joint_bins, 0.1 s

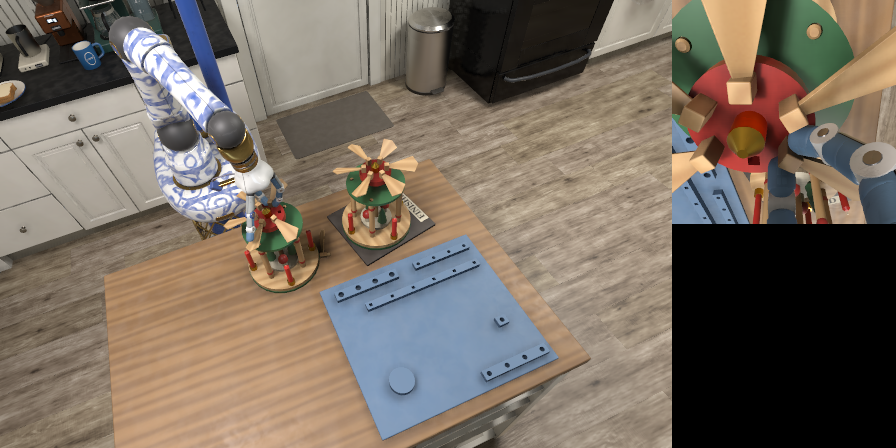R joints 2 10 25 103 4 64 -122, 439 173 240, 0 15 -99, -79 60 9, 78, tips 0 -115 124, 12 5 147, -11 5 147. Torso joints 571. Base. Camera 1168 137 1033, -59 16 -79, 37 93 -8

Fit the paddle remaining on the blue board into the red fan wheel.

128 128 128 128 128 128 128 113 128 128 128 128 128 128 128 128 128 128 128 128 128
